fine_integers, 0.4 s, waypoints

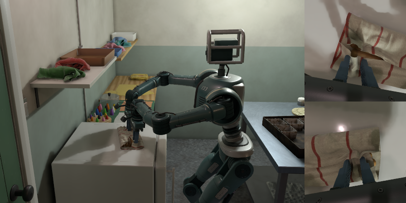R 548 -96 38, 11 3 -99, 34 -94 1, 22. L 491 63 36, 10 3 -99, 33 -94 0, 24. Base. Camera 320 1575 773, 5 -95 -32, -100 -5 0
54777,-9594,3773,-30768,-5407,-1792,2180,49058,6333,3602,-30782,-5205,-1589,2412,0,0,0

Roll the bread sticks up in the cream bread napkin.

54630,-9563,3780,-30768,-5421,-1783,1779,49056,6339,3404,-30779,-5205,-1589,2010,0,-1,-3
